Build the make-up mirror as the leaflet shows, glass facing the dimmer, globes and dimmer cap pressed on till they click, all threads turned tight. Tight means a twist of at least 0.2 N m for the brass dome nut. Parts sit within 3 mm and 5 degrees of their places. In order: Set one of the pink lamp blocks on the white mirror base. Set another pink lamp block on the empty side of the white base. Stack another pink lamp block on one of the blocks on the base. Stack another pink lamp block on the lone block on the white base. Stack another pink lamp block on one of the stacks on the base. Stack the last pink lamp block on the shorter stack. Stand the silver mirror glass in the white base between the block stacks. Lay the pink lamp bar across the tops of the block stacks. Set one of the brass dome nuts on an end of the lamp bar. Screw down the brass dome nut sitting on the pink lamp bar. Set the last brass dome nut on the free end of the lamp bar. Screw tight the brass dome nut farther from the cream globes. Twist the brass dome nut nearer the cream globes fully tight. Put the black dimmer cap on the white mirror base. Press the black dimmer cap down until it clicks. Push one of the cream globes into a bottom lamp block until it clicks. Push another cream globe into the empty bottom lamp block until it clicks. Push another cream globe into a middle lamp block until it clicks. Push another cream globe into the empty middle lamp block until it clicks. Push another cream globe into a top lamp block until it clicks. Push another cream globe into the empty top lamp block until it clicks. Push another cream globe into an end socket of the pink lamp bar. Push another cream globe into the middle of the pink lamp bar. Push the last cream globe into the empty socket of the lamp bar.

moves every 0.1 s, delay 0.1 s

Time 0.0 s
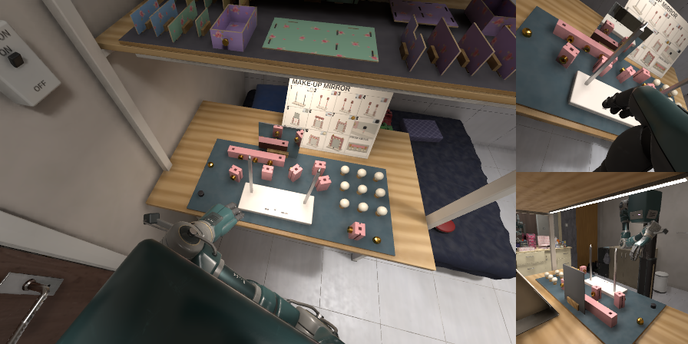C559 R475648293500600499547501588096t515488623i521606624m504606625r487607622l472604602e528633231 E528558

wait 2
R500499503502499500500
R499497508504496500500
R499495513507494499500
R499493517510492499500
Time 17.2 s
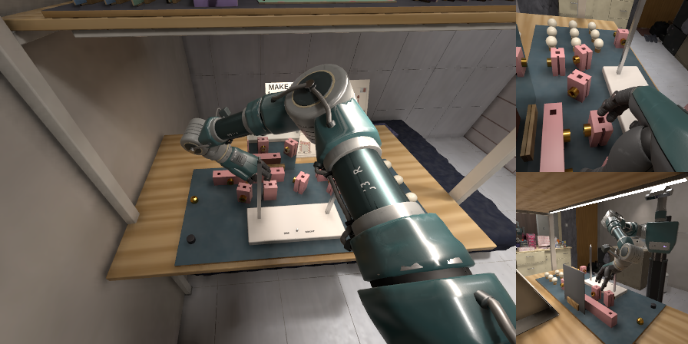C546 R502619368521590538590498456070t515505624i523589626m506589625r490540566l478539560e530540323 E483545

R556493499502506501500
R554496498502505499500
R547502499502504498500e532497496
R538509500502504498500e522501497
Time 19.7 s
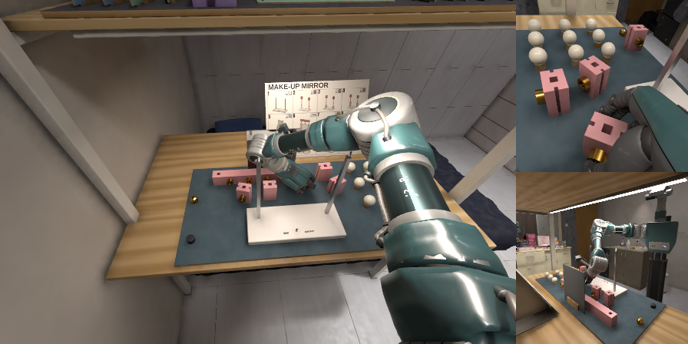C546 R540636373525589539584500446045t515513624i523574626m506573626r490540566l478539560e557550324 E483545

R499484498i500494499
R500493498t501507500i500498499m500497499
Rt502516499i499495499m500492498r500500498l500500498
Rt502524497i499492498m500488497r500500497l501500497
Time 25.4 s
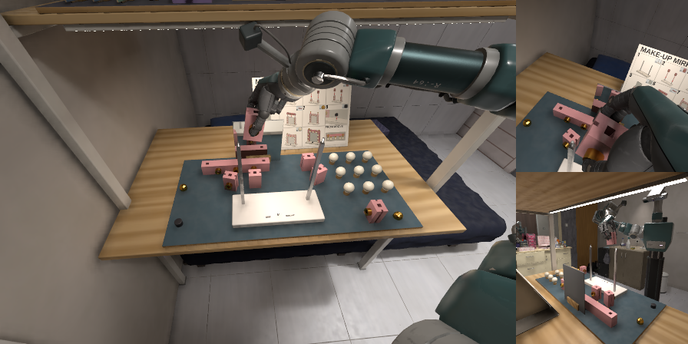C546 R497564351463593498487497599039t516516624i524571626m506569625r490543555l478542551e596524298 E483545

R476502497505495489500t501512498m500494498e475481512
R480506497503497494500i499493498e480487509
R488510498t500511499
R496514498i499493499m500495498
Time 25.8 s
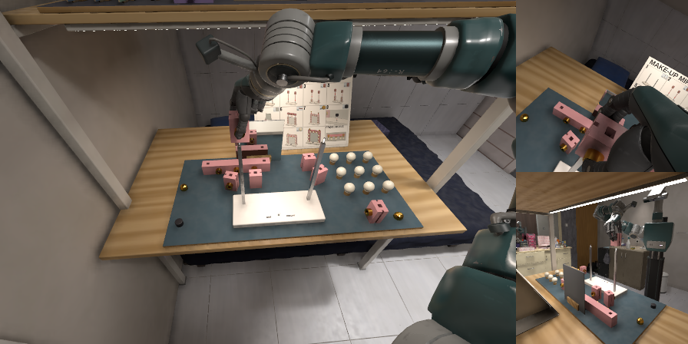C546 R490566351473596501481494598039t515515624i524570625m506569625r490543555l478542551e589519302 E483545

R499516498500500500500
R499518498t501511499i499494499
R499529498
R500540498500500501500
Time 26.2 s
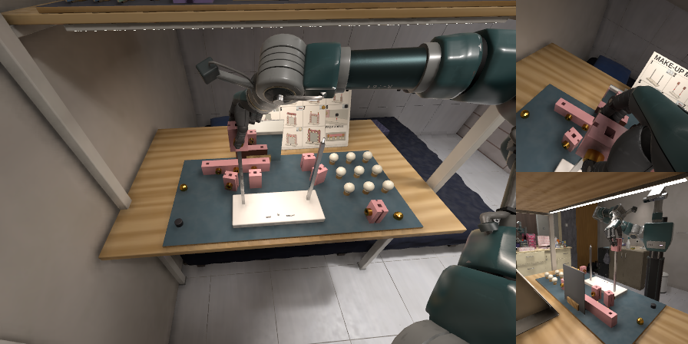C546 R489573351472596501481494598039t515515624i524570626m507569625r490543555l478542551e587521303 E483545

R501535499499500505500
R502521498498499510500e513519498
R502509498498499514500e521519492
R503503498497499516500e521520490
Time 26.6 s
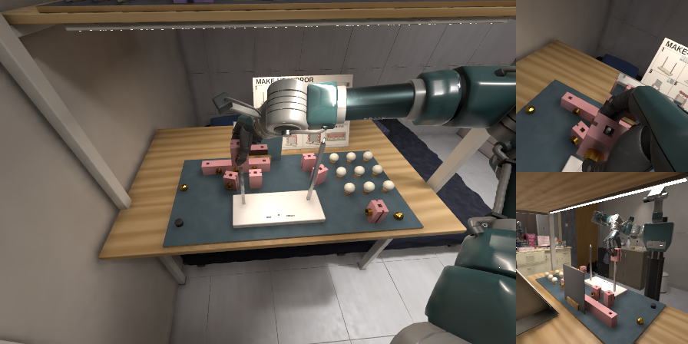C546 R490585351461592498481494598039t515516624i524571626m507569625r490543555l478542551e592530304 E483545

R502501499497499513500
R501500499499500509500
hold
hold
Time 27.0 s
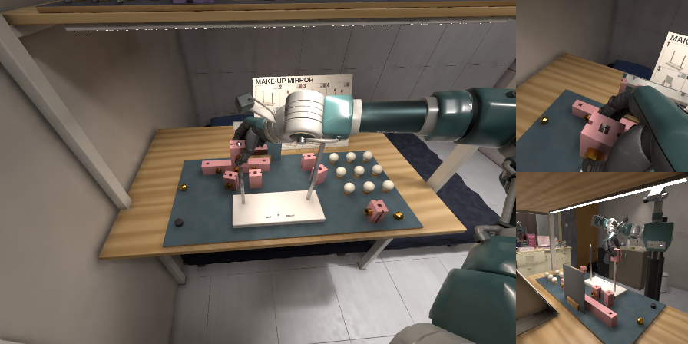C546 R490586351449586496482494598039t516516624i524571626m507569625r490543555l478542551e597535302 E483545

Rt500509499
hold
R499502498
R499513498
R499526499
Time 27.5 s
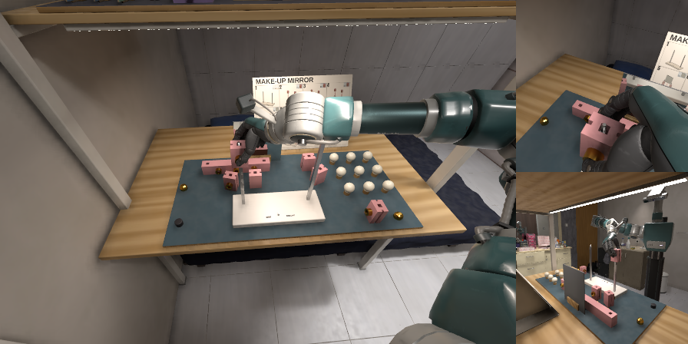C546 R490588351449586496482494598039t515516624i524571626m507569625r490543555l478542551e597536302 E483545

R499539499
R500546498500499500500t500509499m499495499
R500550498i500493499e496521508
R500550498500500499500
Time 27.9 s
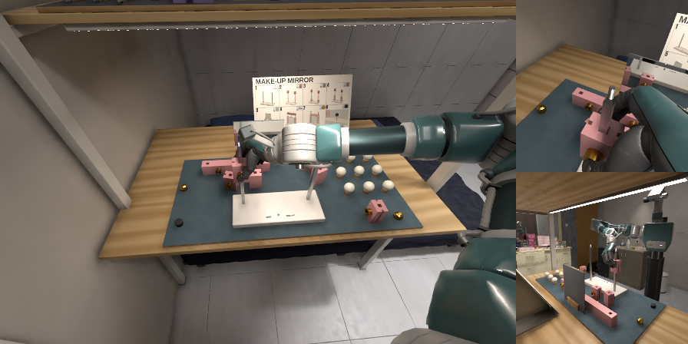C546 R490603351449586495481494598039t515516624i523571626m506569625r490543555l478542551e596542304 E483545

R499550498
R499548498
R499539498
R499528497
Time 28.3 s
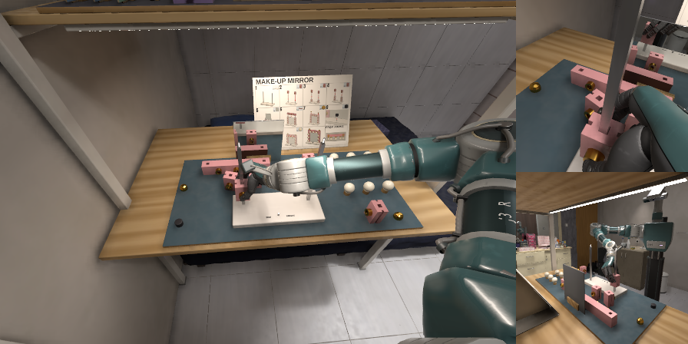C546 R490624351450586495481495598039t515516624i524571626m506569625r490543555l478542551e593552308 E483545

R499517497e500515500
R498510497e501513499
hold
hold
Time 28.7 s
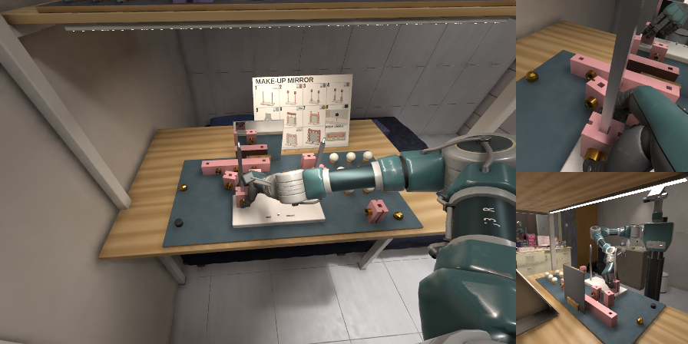C546 R490631350450586495481494598039t515516624i524571626m506570625r490543555l478542551e592559308 E483545

hold
R499502498t501507500i499494499m500496499
R499503498t500502500i500498500m500498500
R499501498t500499500i500501500m500501500
R499500498t500499500i500501500m500501500
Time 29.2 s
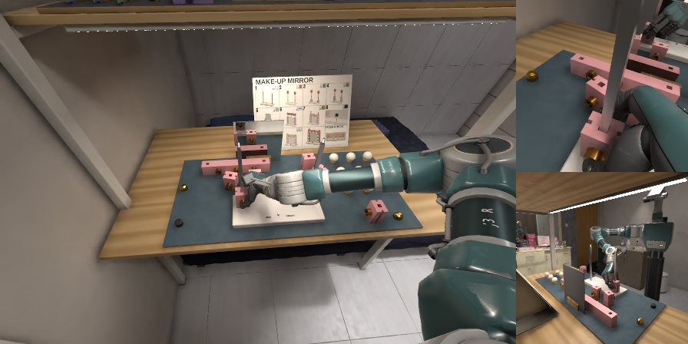C546 R490631351450586495481494598041t515515624i524573626m506571626r490543555l478542551e592560309 E483545

Rt500498500i500502500m500502500
R501498499t500497500i500502500m500502500
R512494501t500494500i500506500m500507500r500499501l500499501
R522491504t500489500i499514499m500514499r500499502
R519493503m500514500r500498506l501498505
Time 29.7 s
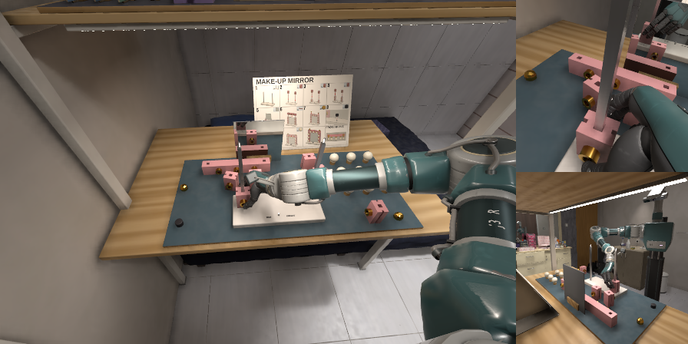C546 R493630351450586495481494598050t515511624i524577626m506576626r490543556l478541551e594559307 E483545

Rt500495500r500499504l501499504
Rt500501500i500502500m500503500r500498507l501498504
R498499499r500499505l500499504
R499499499i500499500r500499505l500499504
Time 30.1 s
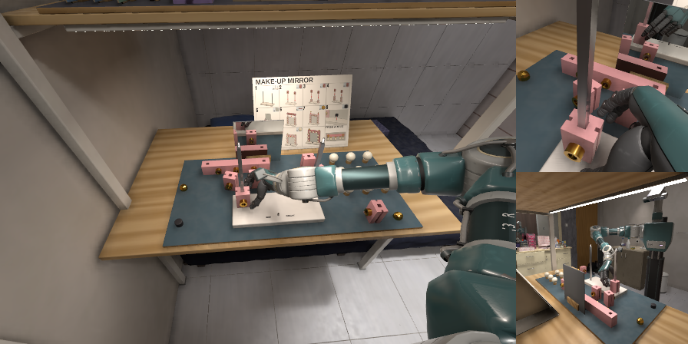C546 R496629352450586495481494598068t515505624i523588626m506587626r490540562l479539556e598558305 E483545

R498499500r500500502l500500503 B499499500
R496499502r500500501 B497497500
R493499503 B494494500
R490499504 B492492500
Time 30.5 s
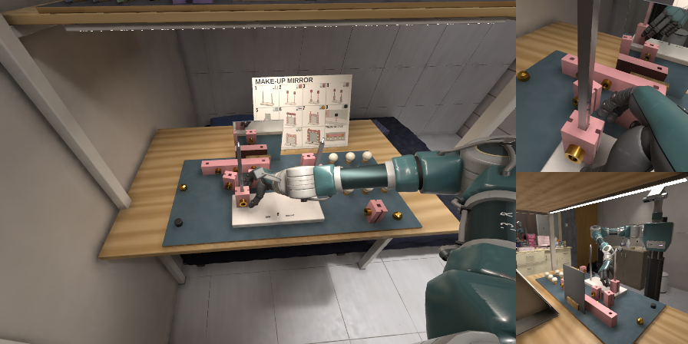C546 R495629353450586495481494598066t515506624i523587626m506587625r490540566l478539559e597557306 E483545

R488500505 B490491500
R487500505 B489491500
R487500505 B489490500
R488499505 B490490500
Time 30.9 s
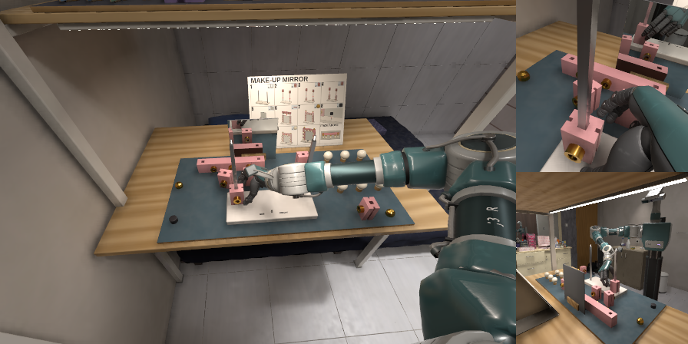C546 R490629355450586495481494598066t515506624i523587626m506587625r490540566l478539559e592558309 E483545

R489499505 B491491500
R491499505 B493493500
R492499503 B495495500
R495500501 B497498500
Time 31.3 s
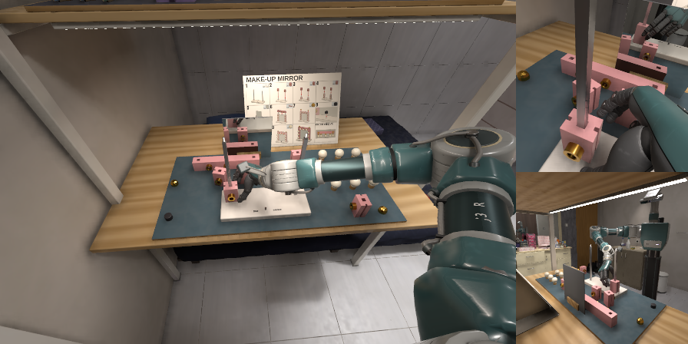C546 R486629358450586495481494598066t515506624i523587626m506587625r490540566l478539559e588558312 E483545

hold
hold
hold
hold
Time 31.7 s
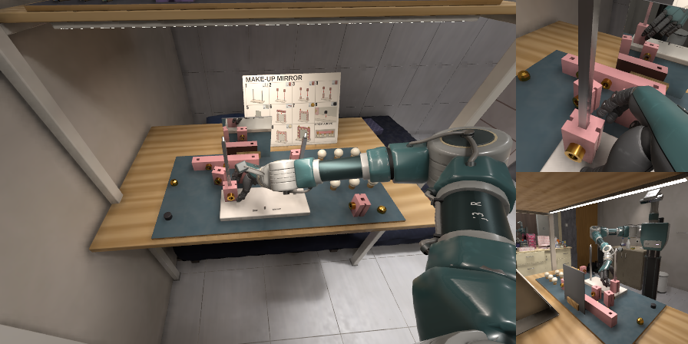C546 R486629358450586495481494598066t515506624i523587626m506587625r490540566l478539559e588558312 E483545

R500499499
hold
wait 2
R512490499501506499500t500498500i500502500m500502500
R525482498501513499500
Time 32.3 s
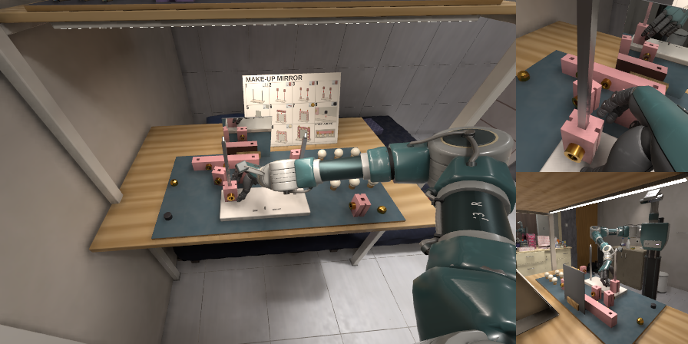C546 R486629358450586496482494598066t515506624i523587626m506587625r490540566l478539559e588558312 E483545

R535484493501523498500
R537492487501531496500
R538497480501536496500e506504495
R538497474501537496500
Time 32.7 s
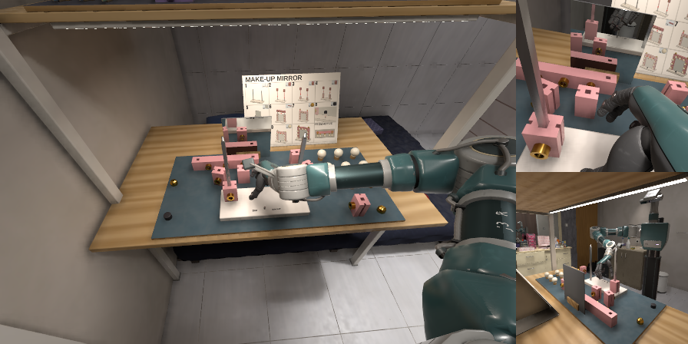C546 R501623356455588514517493598069t515505624i523589626m506589625r490540566l478539559e595559307 E483545

R543498469500536496500
R548499468500536497500
R553499476500534498500
R556500486501532498500
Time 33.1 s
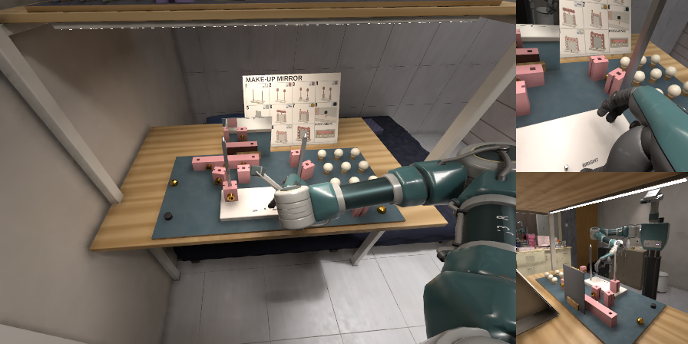C546 R521623345472590534564491577069t515505624i523589626m506589625r490540566l478539559e597561305 E483545

R558501496500530498500
R559500503500527500500
R559497505500524501500
R560494502500522502500
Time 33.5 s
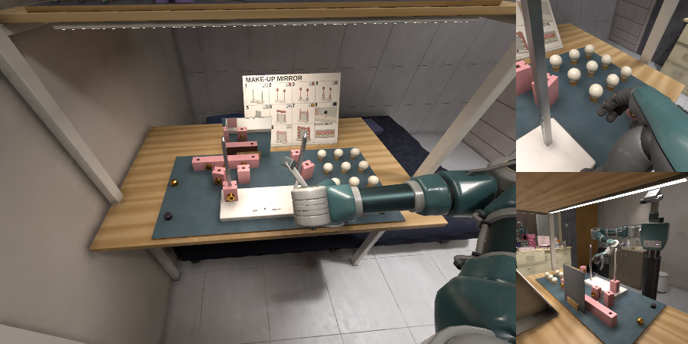C546 R549622345490589543591490541069t515504624i523589626m506589625r490540566l478539559e607561295 E483545

R559491499500520504500
R558490496500518505500
R553493494501515505500
R545498493501512504500
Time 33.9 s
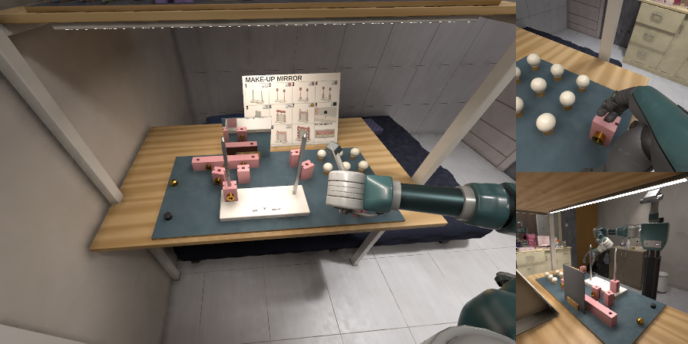C546 R571619345495589545598496518069t515504624i523589626m506589625r490540566l478539559e616559282 E483545

R529506495501508503500
R515511497500504502500
R505509498500502501500
hold
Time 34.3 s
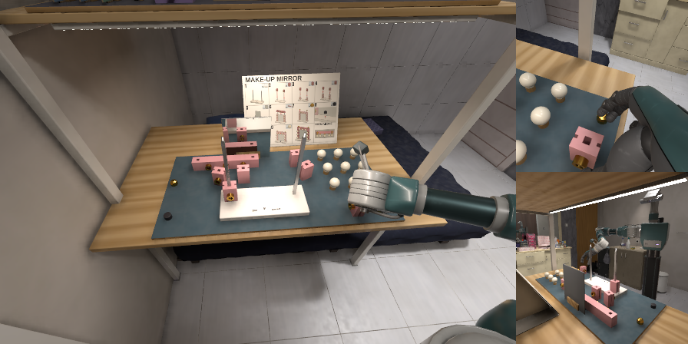C546 R582622343496589546600500508069t515504624i523589626m506589625r490540566l478539559e621557271 E483545

hold
hold
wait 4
R499513504t500505500i500496500m500495500
R500526509
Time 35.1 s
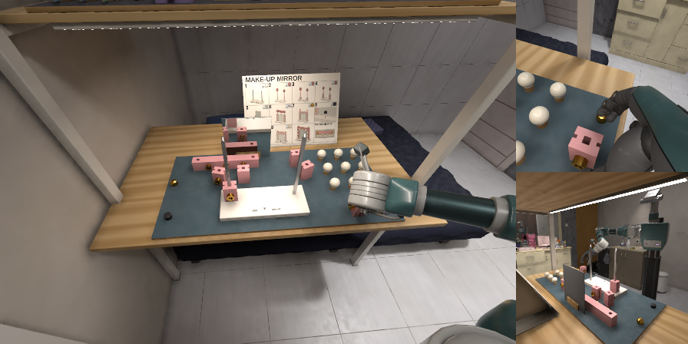C546 R582623344496588546600500508069t515505624i523589626m506589625r490540566l478539559e620558272 E483545

R500531510500500499500i500496500m500495500
R499526508t500504500i500496500m500495500
R499518505t500504500i500496500m500495500
R500510501t500504500i500496500m500495500
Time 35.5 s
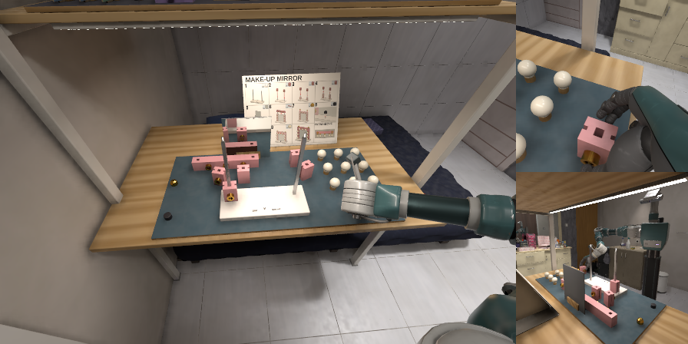C546 R582634347496589546600500508059t515509624i523584626m506583625r490540566l478539559e618560277 E483545

Rt500504500i500495500m500495500
R499500499t500504500i500495500m500495500
Rt500504500i500495500m500495500
Rt500504500i500495500m500495500
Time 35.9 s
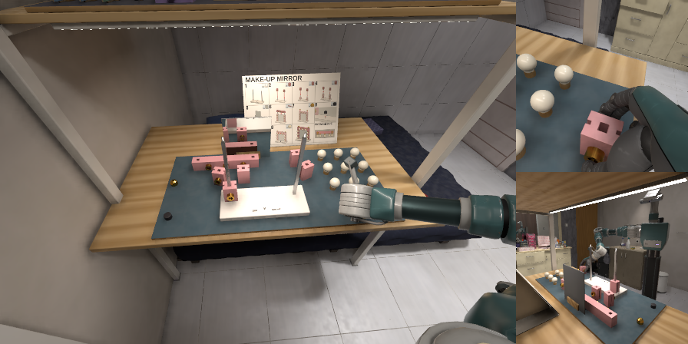C546 R582636348497588546600500508048t515514624i523578626m506577625r490540566l478539559e617560279 E483545

Rt500504500i500495500m500495500
R500498499t500504500i500494500m500499500
R500490499t500499500i500494500
R498478500500499500500t501508499i500497499m500496499r500500499
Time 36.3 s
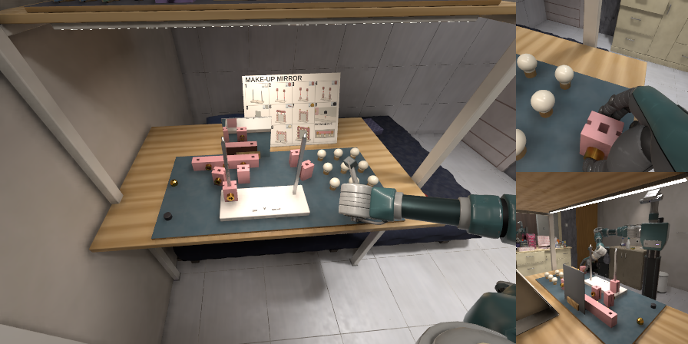C546 R582636348497589546600500508042t515516625i524573626m506573626r490540566l478539559e617560278 E483545

R492462505499493501500t502517497i499493498m500492497r500500497l501501498
R486450510497486501500t502525495i499491498m500489497
R480446516495479501500t502521496i499490498m500490497r500500497l501501497
R476447519493474501500t501521495i499488497m500489496r500500497
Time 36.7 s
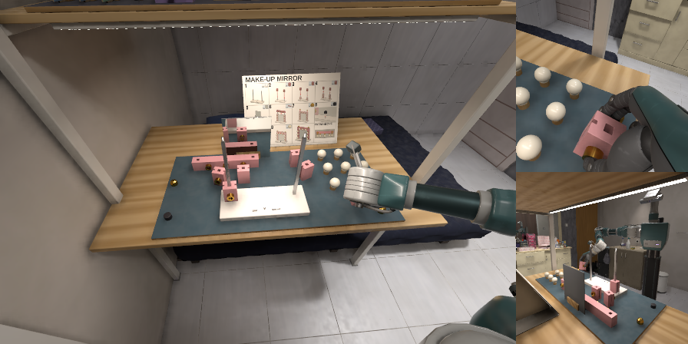C546 R578620351489590543598501521037t515520624i524573626m506572625r490540563l479540558e620557274 E483545

R473449521494471500500i499487497m499488496l500500498
R472449521495470499500r500500497l500500498
R470449519496468499500
R470449516497466499500r500501497l500501498
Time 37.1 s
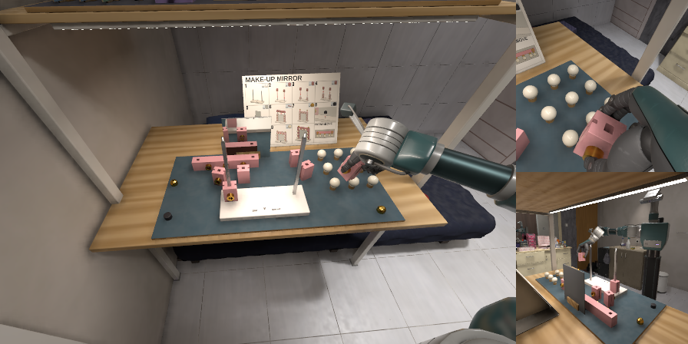C546 R568601359476593529584505554037t515520624i524572625m506571625r490540561l479540555e619556275 E483545

R473451512500465500500
R474454508502464502500r500501498l500501498
R477458503503464503500
R479462500504465504500r499501498l500501498
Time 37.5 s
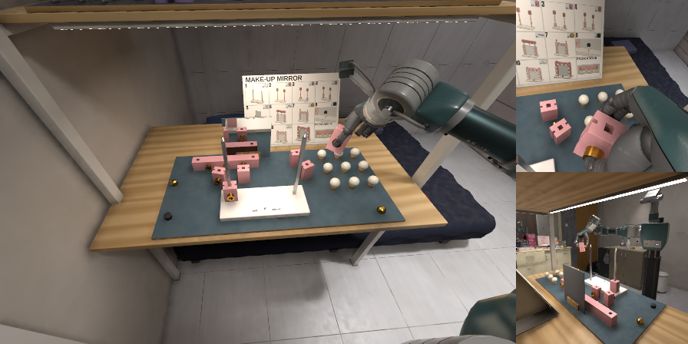C546 R556581364465593512547506588037t515520624i524572625m506571625r490541558l478541553e618554278 E483545

R481468497505468505500
R483473496505473506500
R485482496503480505500m500489497r500502499
R487489496502487503500
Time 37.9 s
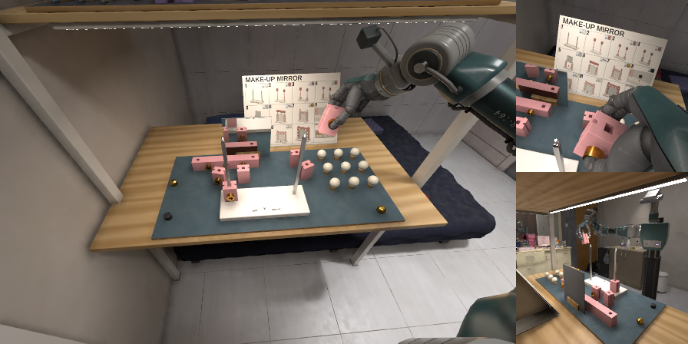C546 R547567363456590500503502600037t515520624i524572625m506571625r490542556l478542551e617553278 E483545

R491495497501494501500t502517497i499489498m500490497
hold
R498499498
hold
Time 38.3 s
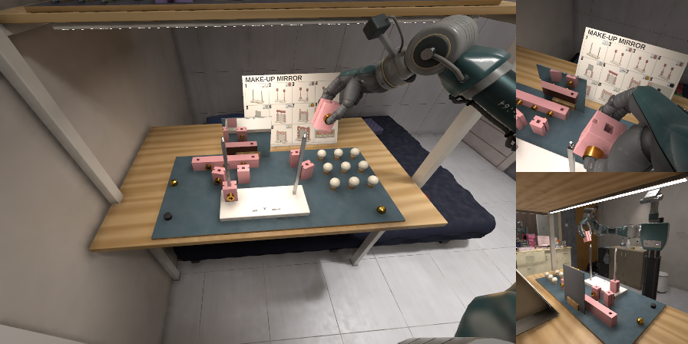C546 R544564362454588496491500600037t515519624i524572626m506571625r490543556l478542551e617553280 E483545

hold
hold
R494499498503500496500t501515497i499491498m500492497
R488498497505500491500t501512498i499492498m500493498
R482498496507500487500t501511498i499493498m500494498
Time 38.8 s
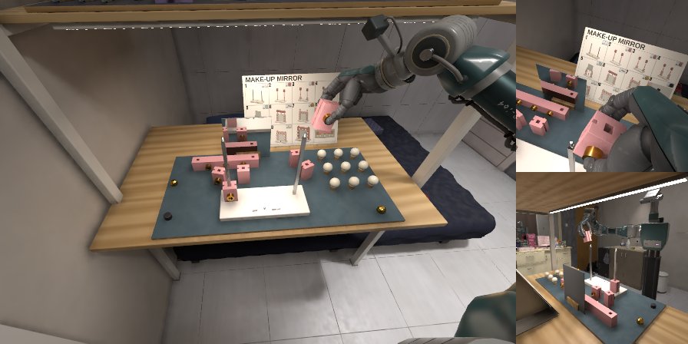C546 R542564362457590498491498600037t515519624i524572626m506571625r490543556l478542551e616552281 E483545

R479499496508500485500t501510499i499494499
R479502496506500488500t501510499m500495499
R480506496504500492500t501507499i499496499m500496499
R487511497r500499501
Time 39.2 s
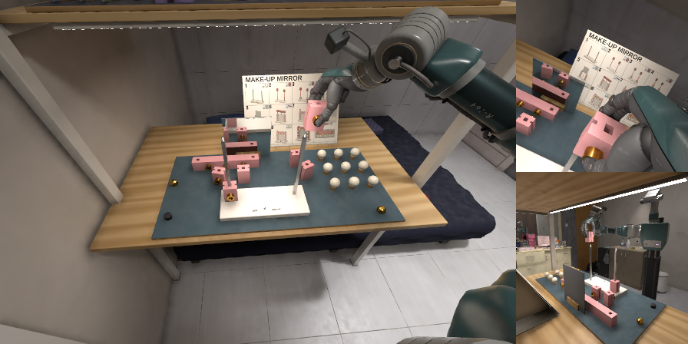C546 R536564362472596506490491599038t515518624i524572625m506571625r490543556l478542551e613551286 E483545

R494514498
R499517498l501499501
R500521498t500507500i500496500r500500501
R499533499
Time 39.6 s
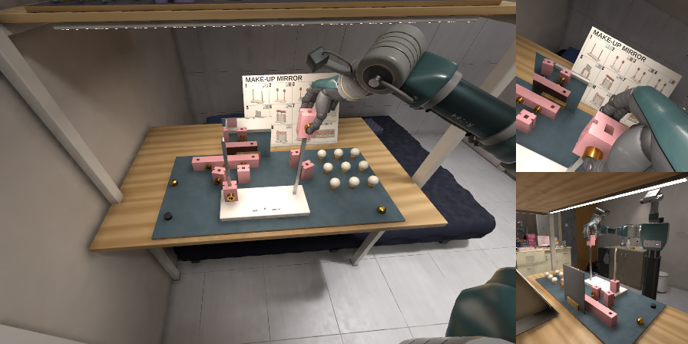C546 R533570361475597508490490599039t515518624i523572625m506571625r490542557l478542551e612552287 E483545

R499543499500500501500
R500534498500499506500
R502517498499498513500
R503505498498498517500
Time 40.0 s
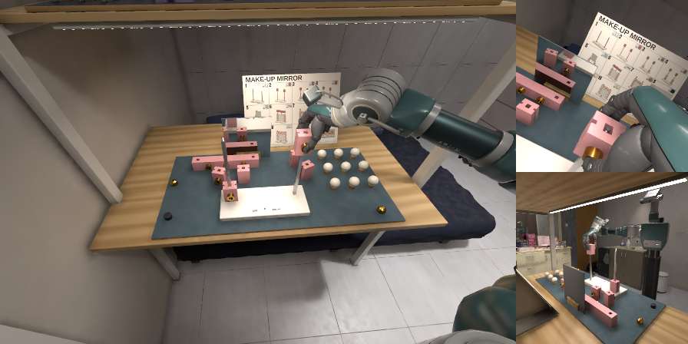C546 R533585361470595507489489599039t515518625i524573626m506572625r490542557l479541552e616555281 E483545

R502501499498498518500
R502500499499499514500t501507499i499494499
R501500499500499509500t501508499m500495499
R500499499500500504500t501507499
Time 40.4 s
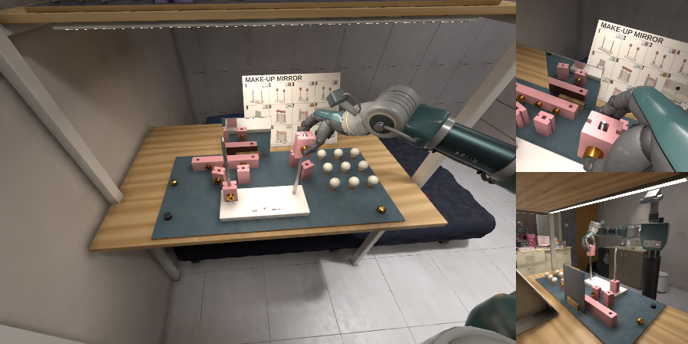C546 R533586361450586504490489599039t515518625i524573626m506572625r490542557l479541552e619556276 E483545

R499499499500500502500i500495499m500496499
Rt501506499
R499499498r500500501
R499501498l500500501
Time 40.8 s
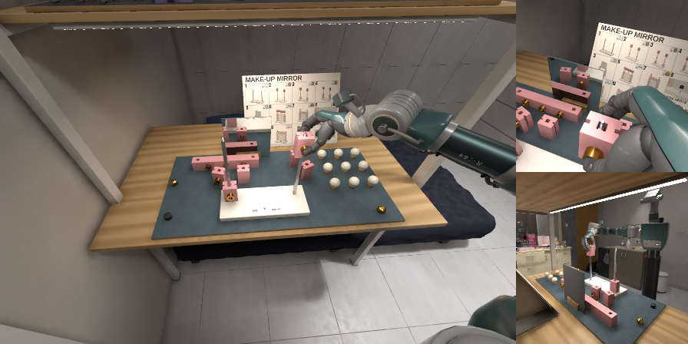C546 R533586361447585504490489599039t515518625i524573626m507572625r490542557l479541552e619556276 E483545

R499512498
R499526499
R499539499500500499500
R499546499
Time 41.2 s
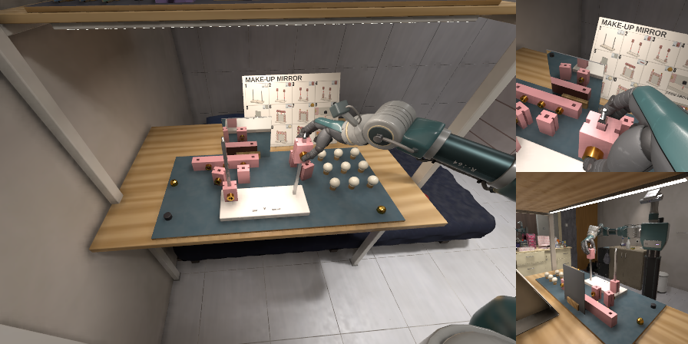C546 R533593362448585504490489599039t515518624i524572626m507571625r490542558l478541553e619556275 E483545

R499548499
R499549499
R499549498500500499500
R499547498
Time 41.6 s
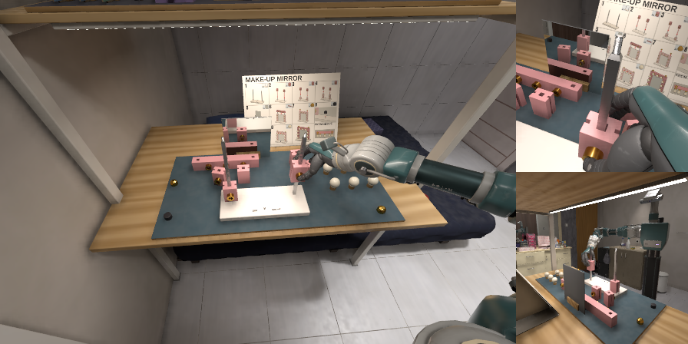C546 R533617361449586504489489599039t515518624i524572626m507571625r490542558l478541553e617560278 E483545

R499538498
R499528498
R500517498e498501505
R500509498
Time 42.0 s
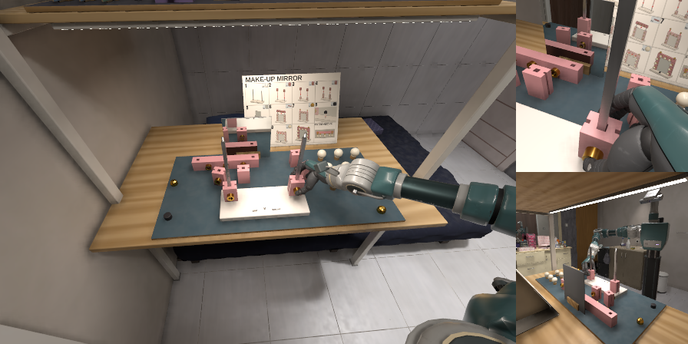C546 R533629361449586504489489599039t515518624i524572626m507571625r490542558l478541553e616562280 E483545

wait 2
Rt501507499
hold
R499500498t501506499i499496499m500497499
R499501498t500502500i500499500m500499500
R500502499t500499500i500501500m500501500
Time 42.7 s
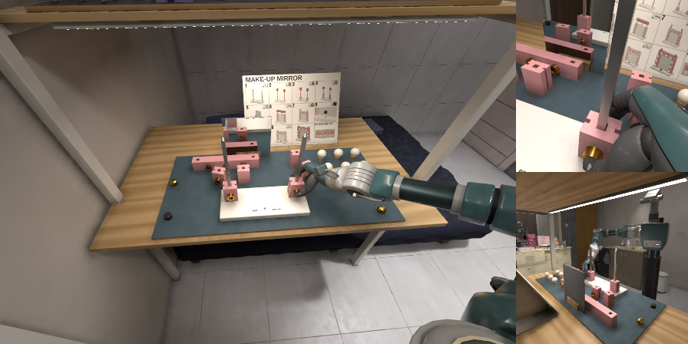C546 R534630361449586504489489599039t515518624i524573626m507572625r490542558l478541553e616562281 E483545

R500501499t500498500i500501500m500501500
R499499499t500498500i500502500m500502500
Rt499497500i500502500m500503500
R500498499t499494500i500507500m500507500r500500501l500500501
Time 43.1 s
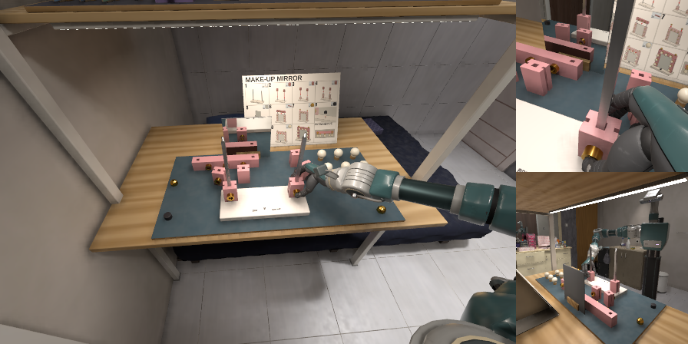C546 R534631361449586504489490599042t516516624i524574626m507573625r490542558l478541553e616562281 E483545

R507496499t499490500i500511500m500512500r500500502l501498503
R516492501t500489500i500513500m500513500
R523482505499500498500t500493500r500497504l500500502
R525471511497500495500r500498504l500500502
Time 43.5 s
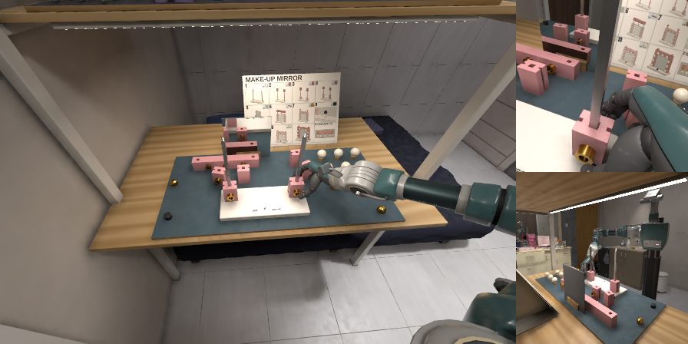C546 R537629362449586504489490599062t515507624i524585626m507584625r490542560l479539555e617561279 E483545

R516461524494500490500r500499504
R502456535490499485500r500500502l501499503
R482458540489500481500r500500502l500500502
R466464539490502480500l500500502
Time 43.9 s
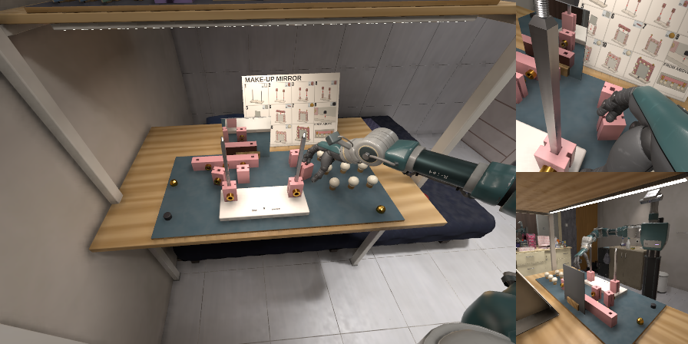C545 R544615372461592496488499599070t515504624i524589626m507589625r490540564l479539558e615559283 E483545

R451473532493504480500e448489562
R443479523496504481500e441484556
R438485513498505482500
R436488505500506482500
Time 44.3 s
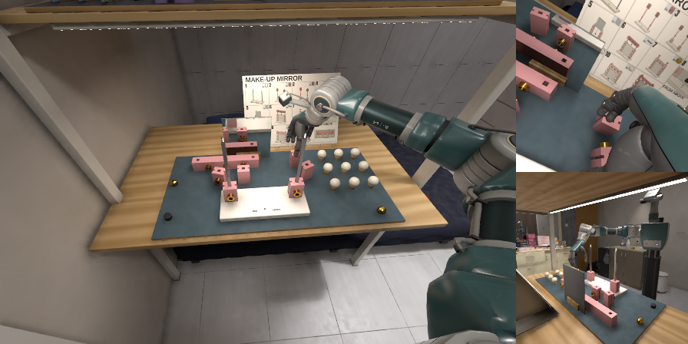C546 R525603385490598485495514599070t515504624i524589626m507589625r490540566l478539560e588553312 E483545

R434491497501506482500
R434495492501506483500
R436501488502506483500
R438507485503506482500
